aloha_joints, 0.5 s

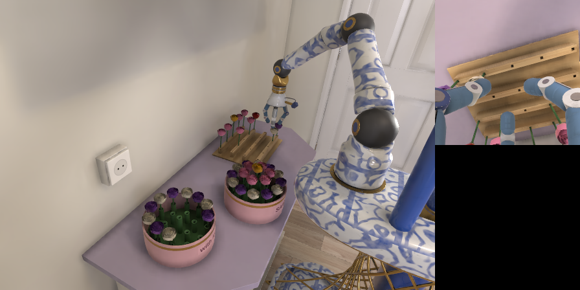R joints 64 44 35 96 -31 50 -61, 445 -309 167, 0 1 -100, 70 71 1, 43, tips 0 -30 147, 26 15 146, -25 15 146. Torso joints 583. Base. Camera 96 815 725, 43 -74 -52, -86 -51 3
[1.113, 0.773, 0.612, 1.679, -0.543, 0.867, -1.067, 0.30, 0.000, -0.030, 0.147, 0.026, 0.015, 0.146, -0.025, 0.015, 0.146, 0.583, 0.000, 0.000, 0.000]

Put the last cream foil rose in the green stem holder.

[1.107, 0.930, 0.561, 1.482, -0.574, 0.890, -1.149, 0.31, 0.000, -0.029, 0.147, 0.025, 0.015, 0.146, -0.025, 0.015, 0.146, 0.583, 0.000, 0.000, 0.000]
